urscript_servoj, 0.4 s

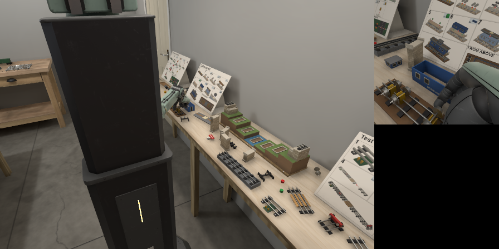R joints 47 27 69 10 -50 30, 631 -480 42, 47 17 -87, 35 -94 1, 25, tips 20 25 149, 20 85 150, 8 53 81, -13 50 72. Torso joints 713. Base. Camera -668 50 692, 79 -36 -50, -43 -90 -1
servoj([0.8149, 0.4725, 1.2022, 0.1691, -0.8797, 0.5228])
rq_move(200)
set_thumb([0.020, 0.025, 0.149])
set_index([0.020, 0.085, 0.150])
set_middle([0.008, 0.053, 0.081])
set_ring([-0.013, 0.050, 0.072])
set_torso([0.713])
set_base([0.000, 0.000, 0.0000])

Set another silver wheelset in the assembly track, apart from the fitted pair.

servoj([0.8143, 0.4733, 1.1754, 0.1707, -0.8518, 0.5198])
rq_move(233)
set_thumb([0.020, 0.030, 0.148])
set_index([0.020, 0.080, 0.149])
set_middle([0.008, 0.053, 0.082])
